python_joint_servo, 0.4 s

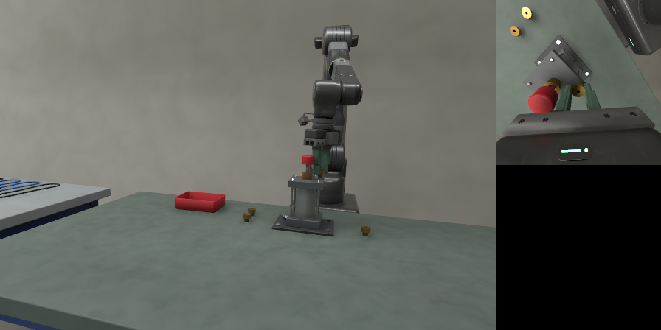R joints -10 10 109 0 61 136, 382 -10 166, 0 0 -100, -81 59 0, 24. Torso joints 446. Base. Camera 1301 32 300, -95 -28 -14, -28 96 3
arm.servo_j([-0.174, 0.174, 1.904, 0.000, 1.064, 2.379])
arm.gripper.move(0.024)
torso.move(0.446)
base.move(0.000, 0.000, 0.000)

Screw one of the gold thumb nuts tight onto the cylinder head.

arm.servo_j([-0.173, 0.175, 1.904, 0.000, 1.064, 2.691])
arm.gripper.move(0.039)
